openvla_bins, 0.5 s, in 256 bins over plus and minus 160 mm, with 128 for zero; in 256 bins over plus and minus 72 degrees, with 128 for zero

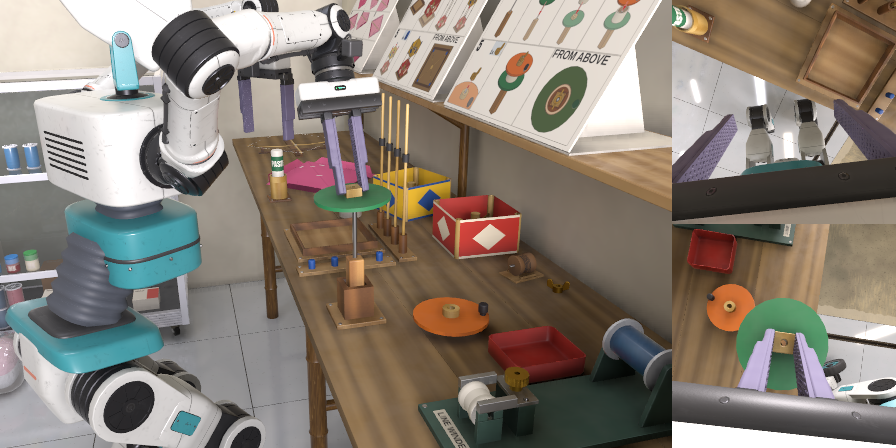R 25 -61 992, 15 99 -4, -97 14 -22, 25. L -153 -210 1404, 3 94 34, 71 22 -67, 128. Base. Camera 514, -2 -94 -34

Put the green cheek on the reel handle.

130 111 122 127 130 125 0 128 128 128 128 128 128 255 128 128 128
